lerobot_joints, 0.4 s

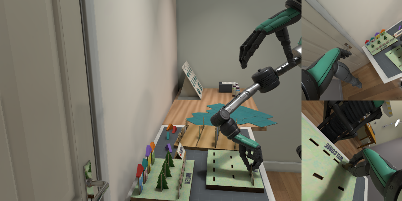R joints 60 -11 -86 41 104 -90 -137, 339 143 64, -7 28 -96, -100 -2 7, 0, tips 14 41 124, 22 54 125, 6 54 124, -10 43 56, -22 42 51. L joints -4 79 51 116 86 -102 18, 347 429 507, 0 0 -100, -100 -1 0, 96, tips 15 12 123, 21 -106 124, 4 -106 125, -13 -107 122, -28 -104 102. Torso joints 387. Base. Camera 485 1252 621, 20 -95 -25, -98 -20 -4
{"right_j1.pos": 60.4, "right_j2.pos": -11.2, "right_j3.pos": -86.3, "right_j4.pos": 40.9, "right_j5.pos": 103.9, "right_j6.pos": -89.6, "right_j7.pos": -137.3, "right_grip.pos": 0, "right_thumb_x.pos": 14.3, "right_thumb_y.pos": 41.5, "right_thumb_z.pos": 123.6, "right_index_x.pos": 22.0, "right_index_y.pos": 54.4, "right_index_z.pos": 124.9, "right_middle_x.pos": 6.1, "right_middle_y.pos": 54.2, "right_middle_z.pos": 124.3, "right_ring_x.pos": -9.9, "right_ring_y.pos": 43.2, "right_ring_z.pos": 56.2, "right_little_x.pos": -22.2, "right_little_y.pos": 42.2, "right_little_z.pos": 51.3, "left_j1.pos": -3.6, "left_j2.pos": 79.3, "left_j3.pos": 51.4, "left_j4.pos": 115.6, "left_j5.pos": 86.3, "left_j6.pos": -101.7, "left_j7.pos": 17.7, "left_grip.pos": 100, "left_thumb_x.pos": 15.0, "left_thumb_y.pos": 12.0, "left_thumb_z.pos": 123.1, "left_index_x.pos": 21.1, "left_index_y.pos": -105.7, "left_index_z.pos": 124.2, "left_middle_x.pos": 4.0, "left_middle_y.pos": -106.2, "left_middle_z.pos": 125.3, "left_ring_x.pos": -12.5, "left_ring_y.pos": -106.9, "left_ring_z.pos": 121.5, "left_little_x.pos": -28.2, "left_little_y.pos": -104.4, "left_little_z.pos": 102.2, "t1.pos": 386.8, "forward.pos": 0.0, "left.pos": 0.0, "turn_left.pos": 0.0}

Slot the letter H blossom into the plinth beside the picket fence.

{"right_j1.pos": 60.4, "right_j2.pos": -10.5, "right_j3.pos": -86.2, "right_j4.pos": 42.4, "right_j5.pos": 103.7, "right_j6.pos": -89.5, "right_j7.pos": -136.3, "right_grip.pos": 0, "right_thumb_x.pos": 13.4, "right_thumb_y.pos": 40.1, "right_thumb_z.pos": 123.8, "right_index_x.pos": 21.5, "right_index_y.pos": 55.1, "right_index_z.pos": 125.2, "right_middle_x.pos": 5.5, "right_middle_y.pos": 54.9, "right_middle_z.pos": 124.6, "right_ring_x.pos": -10.0, "right_ring_y.pos": 43.0, "right_ring_z.pos": 56.0, "right_little_x.pos": -21.4, "right_little_y.pos": 41.7, "right_little_z.pos": 51.2, "left_j1.pos": -3.6, "left_j2.pos": 79.4, "left_j3.pos": 51.4, "left_j4.pos": 115.5, "left_j5.pos": 86.4, "left_j6.pos": -101.7, "left_j7.pos": 17.7, "left_grip.pos": 100, "left_thumb_x.pos": 15.0, "left_thumb_y.pos": 12.0, "left_thumb_z.pos": 123.1, "left_index_x.pos": 21.1, "left_index_y.pos": -105.7, "left_index_z.pos": 124.2, "left_middle_x.pos": 4.0, "left_middle_y.pos": -106.2, "left_middle_z.pos": 125.3, "left_ring_x.pos": -12.5, "left_ring_y.pos": -106.9, "left_ring_z.pos": 121.5, "left_little_x.pos": -28.2, "left_little_y.pos": -104.4, "left_little_z.pos": 102.2, "t1.pos": 386.5, "forward.pos": 0.0, "left.pos": 0.2, "turn_left.pos": 0.0}
